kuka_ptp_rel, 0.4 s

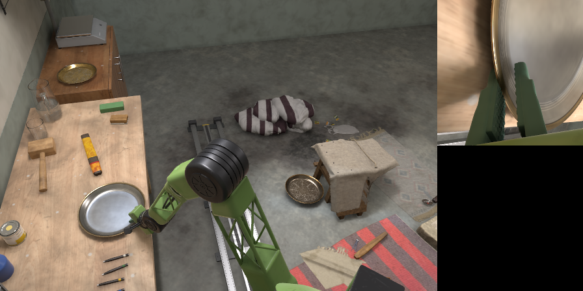R joints -1 22 132 -1 -16 -89, 770 9 808, 68 1 -73, 73 1 68, 12. Torso joints 371. Base. Camera 34 481 2013, 40 -60 -69, -83 -56 0

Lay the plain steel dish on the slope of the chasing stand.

PTP_REL {A1 -0.08, A2 0.13, A3 -0.13, A4 0.16, A5 -0.03, A6 -0.11}
GRIP(0.0)
